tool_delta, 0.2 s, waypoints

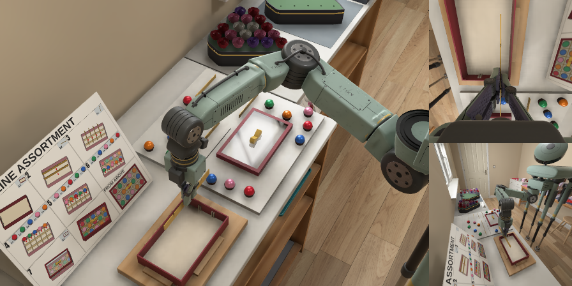R -66 1073 783, 1 100 0, -85 0 52, 1. Base. Camera 1183, 0 75 66, 100 0 0

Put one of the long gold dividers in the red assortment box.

R545486502500501500499 B500500500
